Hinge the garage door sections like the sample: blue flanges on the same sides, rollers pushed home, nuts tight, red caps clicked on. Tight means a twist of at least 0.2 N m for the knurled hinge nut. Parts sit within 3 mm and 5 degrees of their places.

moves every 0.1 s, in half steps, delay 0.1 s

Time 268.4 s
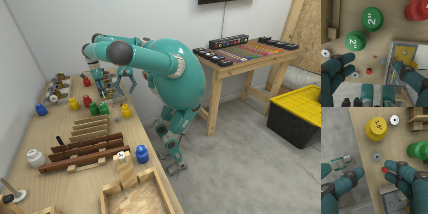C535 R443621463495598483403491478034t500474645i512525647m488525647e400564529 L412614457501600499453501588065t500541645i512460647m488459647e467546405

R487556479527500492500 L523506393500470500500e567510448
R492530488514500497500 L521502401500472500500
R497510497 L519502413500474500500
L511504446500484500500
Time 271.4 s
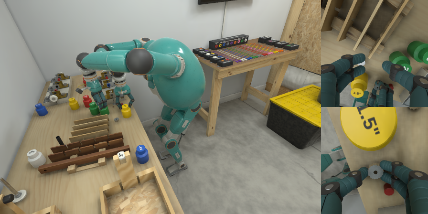C535 R441641459500600500402500478017t500482645i512517646m488517647e402574522 L417616430500600500431500573029t500522644i512477646m488477646e482549394

R500456500500514500500t500510496m500490497
R499442502498530499500i500493497
R498448504498550499500
R497456507500564500500
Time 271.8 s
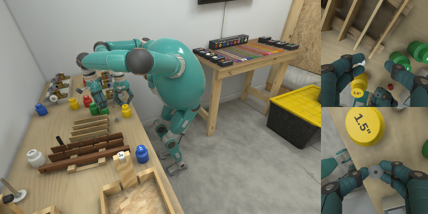C535 R440629460500600500400500506017t500483645i512516646m488517647e402569524 L417616430500600500431500573034t500526646i512475646m488475646e482549394

R495460511501568498500
R492466518500568500500e495464522
R488470523500570500500
R487472527500568500500
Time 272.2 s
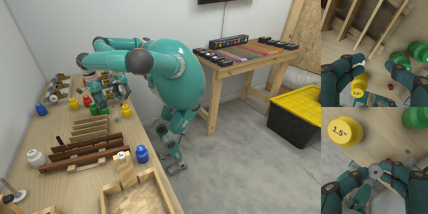C535 R439623463500600500413500549017t500483645i512516646m488517647e401562528 L417616430500600500431500573034t500526646i512475646m488475646e482549394

R483476530500568500500
R483482532500568500500
R482488534500568500500
R483490536500568500500
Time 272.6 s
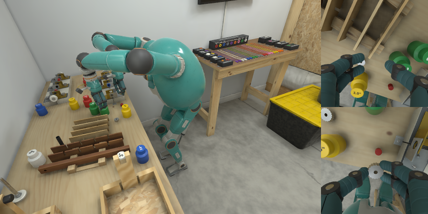C535 R435619470500600500447500585017t500483645i512516646m488517647e399557535 L417616430500600500431500573034t500526646i512475646m488475646e482549394

R482492538500568500500
R480492537500568500500e491478542
R481494535501568498500e493476543
R481496535500568500500
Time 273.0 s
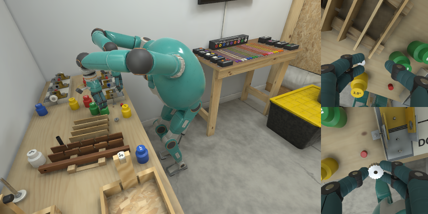C535 R431617478500600499496500600017t500483645i512516646m488517647e397553544 L417616430500600500431500573034t500526646i512475646m488475646e482549394

R483498536500568500500
R483500536500568500500
R481502535500568500500
R482510534500568500500
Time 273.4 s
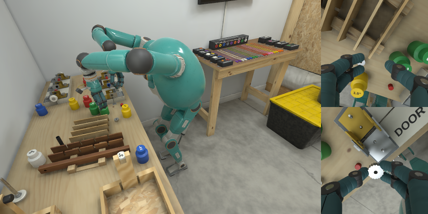C535 R427618487500600499551501586017t500483645i512516646m488517647e396550553 L417616430500600500431500573034t500526646i512475646m488475646e482549394

R486520529500568500500
R490532520500562500500e498500516
R494544508500550500500e496506505
R497538503500532500500e497508497
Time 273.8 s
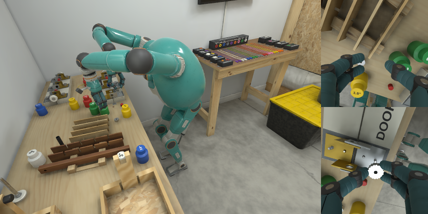C535 R425625491500600500581500558017t500483645i512516646m488517647e395550557 L417616430500600500431500573034t500526646i512475646m488475646e482549394

hold
R500504500
hold
hold
R500500500501500498500
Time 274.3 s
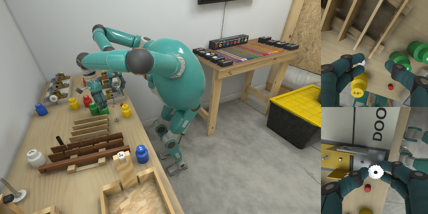C535 R425626490500600500583501556017t500483645i512516646m488517647e395550557 L417616430500600500431500573034t500526646i512475646m488475646e482549394

R500502500503498497500
R500506500
R500510500
R500512500
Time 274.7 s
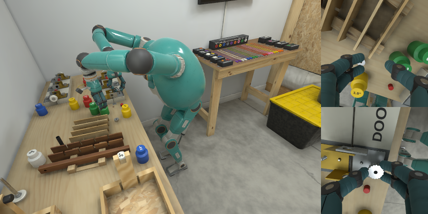C535 R425628491501600501583499556017t500483645i512516646m488517647e394551556 L417616430500600500431500573034t500526646i512475646m488475646e482549394

R500512500
R500510500
R500510500
R500508500
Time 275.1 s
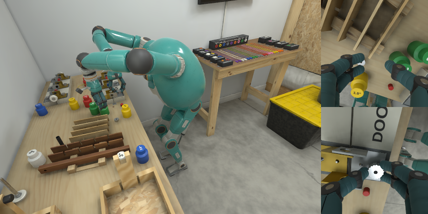C535 R425630491501600501582499557017t500483645i512516646m488517647e394553555 L417616430500600500431500573034t500526646i512475646m488475646e482549394

hold
hold
R500500500500524500500
R500500500500546500500
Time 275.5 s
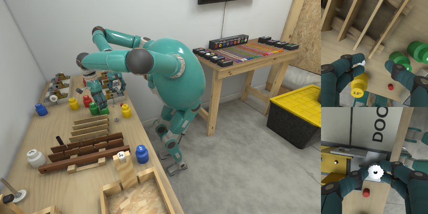C535 R425631491501600501588499547017t500483645i512516646m488516647e394553555 L417616430500600500431500573034t500526646i512475646m488475646e482549394

R500500500500556500500
R500500500500552500500
R498500499500532500500
R500500500500512500500t500509497i500495499m500492497
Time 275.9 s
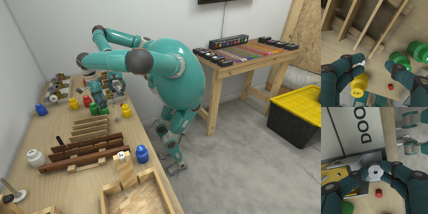C535 R425631491501600501598499518017t500483645i512516646m488516647e394551555 L417616430500600500431500573034t500526646i512475646m488475646e482549394

Rt500507498i500496500m500493498
hold
Rt500506498i500497499m500495498
R497500501t500502499i500499499m500498499
R500500500t500499500i500501500m500501500
R518500492500504500500t500498500i500502500m500501500
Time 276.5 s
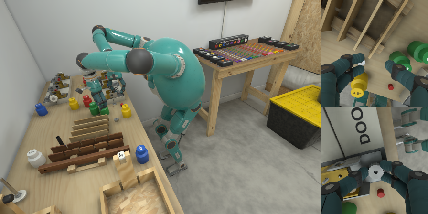C535 R425630491501600501598499517020t500481646i512517647m488518647e394551556 L417616430500600500431500573034t500526646i512475646m488475646e482549394

R535500488499500502500m500501500
R519500517500458500500e499498508
R492500546501418498500e489506547
R467502538501426498500t500509498e485514552
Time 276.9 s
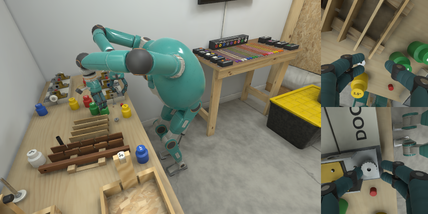C535 R426630495501600501586499550027t500474647i512519647m488519647e394551557 L417616430500600500431500573034t500526646i512475646m488475646e482549394

R456500506501460498500t500511497
R469500474500510500500t500506498m500501500
R493500458500552500500t500501500
R511500453499572502500t500498501
